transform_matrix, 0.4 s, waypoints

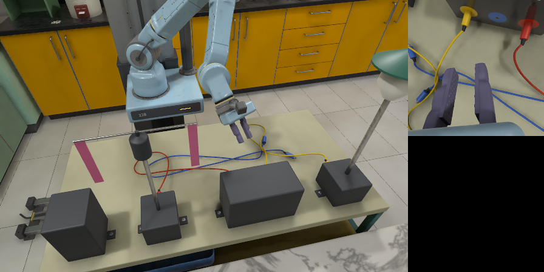R 546 256 123, 62 29 -73, 42 -91 0, 22. Base. Camera 1054 58 631, -72 12 -68, 20 98 -3
matrix: 0.659 0.425 0.621 0.546 0.313 -0.905 0.287 0.256 0.684 0.005 -0.730 0.123; gripper: 0.022
base: 0.000 0.000 0.000

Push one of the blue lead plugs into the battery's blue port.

matrix: 0.574 0.604 0.552 0.518 0.437 -0.797 0.417 0.386 0.692 0.002 -0.722 0.099
